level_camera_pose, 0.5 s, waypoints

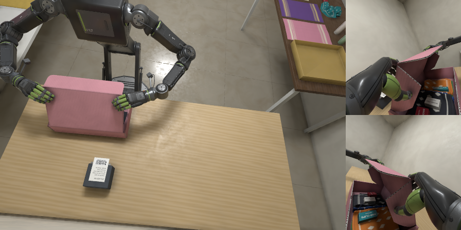R -528 881 491, 73 64 -22, 48 -72 -49, 66, tips 14 6 124, 21 88 125, 4 85 125, -12 81 121, -27 83 109. L -184 880 469, -77 63 -12, 53 73 43, 64, tips 14 -7 124, 21 -88 125, 4 -85 125, -13 -82 122, -28 -84 109. Base. Camera 1082, 9 90 42, 100 -10 0
R368720373573564478548428451066t500500500i500500500m500500500r500500500l500500500 L454720367423563488553573543064t500500500i500500500m500500500r500500500l500500500 B500500500

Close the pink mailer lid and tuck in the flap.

R368723375573563474548425455064t501501500i500498500l500501500 L454722370423562485552575540063t501499500i500501500
